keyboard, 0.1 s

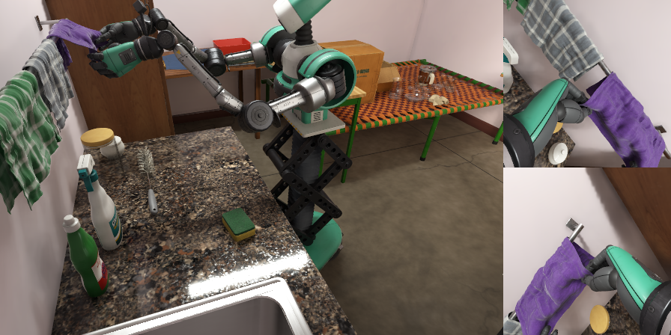R -506 255 1099, -42 18 -89, -88 17 45, 0, tips 13 42 124, 22 49 125, 3 49 126, -12 47 122, -28 49 110. L -454 263 936, -88 19 45, 41 -19 89, 0, tips 13 -45 124, 22 -50 126, 3 -50 127, -12 -47 122, -28 -49 109. Base. Camera 826, -1 57 82, 100 1 0

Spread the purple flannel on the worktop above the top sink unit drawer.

R> d5 r6 w2 i1 l2 L> d5 r7 w2 i1 l2
